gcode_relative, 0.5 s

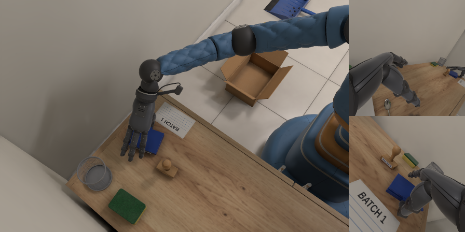R 576 -603 12, 15 5 -99, 94 31 16, 96, tips 20 13 115, 31 119 117, 6 142 113, -21 139 104. L 568 97 200, -8 -80 -59, -98 19 -11, 96, tips 17 13 122, 29 -106 124, 6 -107 125, -18 -107 121. Camera 790 -288 972, -31 -27 -91, -62 78 -2

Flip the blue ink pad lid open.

T1 G91 G1 X8.2 Y-2.3 Z24.7 A0.5 B-1.8 C-2.4 S95.6
T1 M100 (index) -0.2 7.0 -5.3
T1 M100 (middle) 0.0 8.2 -7.4
T2 G91 G1 X0.2 Y-0.3 Z-0.1
